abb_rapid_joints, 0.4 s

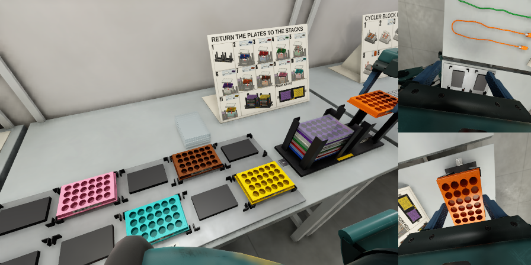R joints 98 84 -83 66 -95 104 -111, 374 -644 153, 0 0 -100, -100 -5 0, 80. L joints 97 98 -78 122 -81 108 -64, 290 436 164, -2 1 -100, 100 0 -2, 104. Torso joints 364. Base. Head -18 43. Camera 108 -26 440, 70 -23 -68, -31 -95 0
T_ROB_R: MoveAbsJ [98.3,83.7,-83.5,66.4,-95.2,104.0,-111.0], vmax, fine, tool0;
T_ROB_R: g_MoveTo 79.6;
T_ROB_L: MoveAbsJ [97.2,98.0,-78.0,122.1,-80.6,107.8,-64.4], vmax, fine, tool0;
T_ROB_L: g_MoveTo 103.8;
Set_torso [364.3];
Set_base [0.0,0.0,0.0];
Set_head [-18.0,42.9];

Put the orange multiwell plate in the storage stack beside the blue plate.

T_ROB_R: MoveAbsJ [96.3,84.7,-84.3,68.4,-94.0,101.5,-109.8], vmax, fine, tool0;
T_ROB_R: g_MoveTo 69.6;
